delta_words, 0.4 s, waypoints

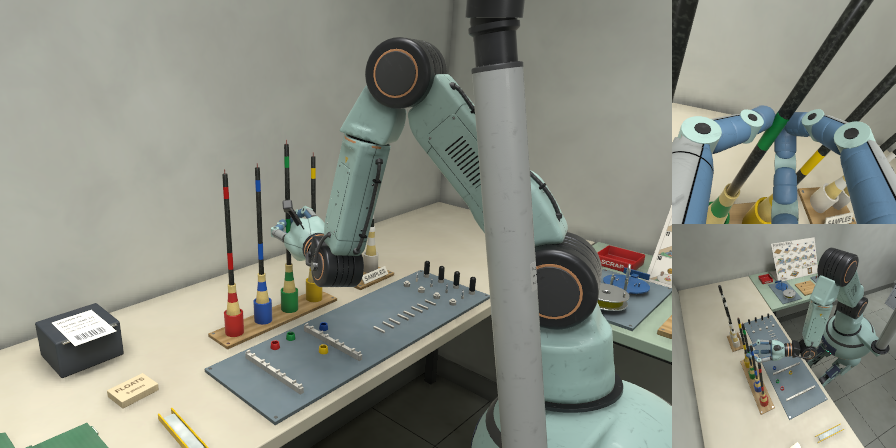R -93 397 1142, -39 0 92, 92 0 39, 6, tips 0 -17 147, 6 5 145, -6 5 146. Base. Camera 603, 0 33 94, 100 -1 0

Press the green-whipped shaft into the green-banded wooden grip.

R down 14 close 6t500513494i488492492m514491491 B500500500
